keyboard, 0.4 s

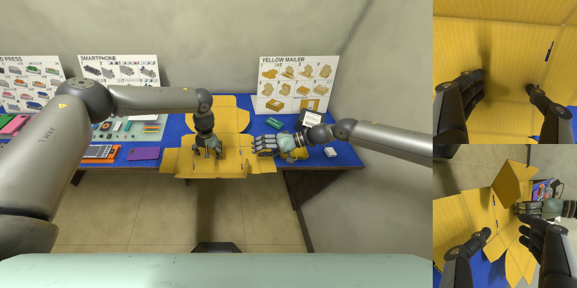R 182 560 401, -82 56 9, -57 -82 -1, 49, tips 0 -34 145, 23 33 146, 0 33 147, -23 33 147. L -40 621 432, 2 100 6, -100 2 0, 74, tips 0 47 145, 23 -45 147, 0 -45 147, -23 -45 147. Base. Head 0 52. Camera 642, 0 79 62, 100 0 0

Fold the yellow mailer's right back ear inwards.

R> d16 f24 w88 i6 q10 x1 L> z3
